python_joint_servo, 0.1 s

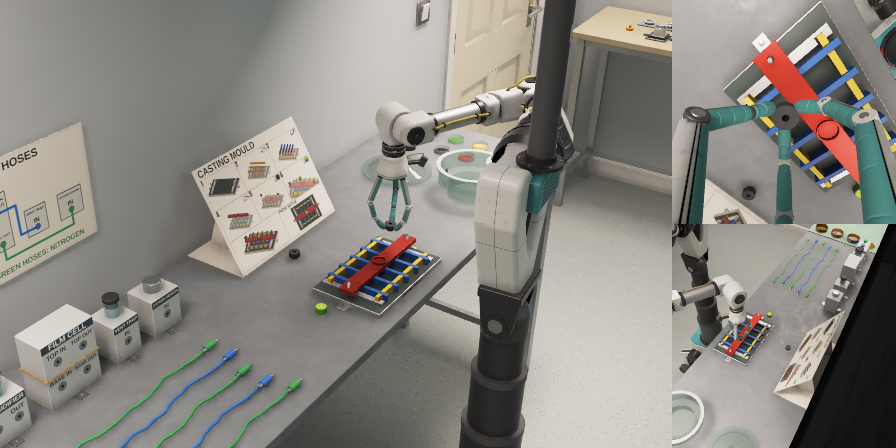R joints 60 74 -73 131 76 -87 -49, 424 -337 113, 0 0 -100, -26 97 0, 24, tips 0 -16 199, 16 10 201, -16 10 200. Torso joints 503. Base. Camera -421 1512 1298, 41 -76 -51, -88 -48 0
arm.servo_j([1.054, 1.298, -1.266, 2.282, 1.334, -1.515, -0.863])
arm.gripper.move(0.024)
arm.move_thumb(0.000, -0.016, 0.199)
arm.move_index(0.016, 0.010, 0.201)
arm.move_middle(-0.016, 0.010, 0.200)
torso.move(0.503)
base.move(0.000, 0.000, 0.000)

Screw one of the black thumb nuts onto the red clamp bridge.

arm.servo_j([1.056, 1.292, -1.266, 2.282, 1.333, -1.521, -0.857])
arm.gripper.move(0.009)
arm.move_thumb(0.000, -0.002, 0.195)
arm.move_index(-0.002, -0.001, 0.194)
arm.move_middle(0.001, -0.002, 0.194)
base.move(-0.015, -0.031, 0.000)
